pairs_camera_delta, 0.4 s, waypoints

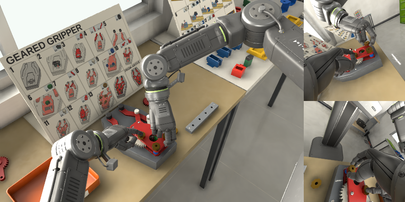R 40 99 771, -1 69 73, 26 70 -66, 21, tips 15 23 104, 20 56 105, 6 58 105, -8 36 47, -18 35 43. L -63 132 753, 31 59 74, -40 79 -46, 0, tips 27 -65 79, 25 -93 102, 4 -33 53, -8 -32 49, -19 -32 46. Base. Camera 701, 1 -69 -72

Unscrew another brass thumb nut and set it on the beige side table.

R: position x=+1 y=-2 z=-1 rotation rx=-0.6 ry=+38.3 rz=+40.1 grip=+3 thumb thumb_x=-1 thumb_y=-2 thumb_z=+0 index index_x=+0 index_y=+1 index_z=+1 middle middle_x=+0 middle_y=+0 middle_z=+0 ring ring_x=+0 ring_y=-1 ring_z=+3 little little_x=+0 little_y=-1 little_z=+2 | L: position x=+1 y=+2 z=+2 rotation rx=-0.8 ry=-0.4 rz=+0.2 thumb thumb_x=+0 thumb_y=+0 thumb_z=+0 index index_x=-3 index_y=+6 index_z=+2 middle middle_x=+0 middle_y=+0 middle_z=+0 ring ring_x=+0 ring_y=+0 ring_z=+0 little little_x=+0 little_y=+0 little_z=+1 | base forward=+0 left=+0 turn_left=+0.0
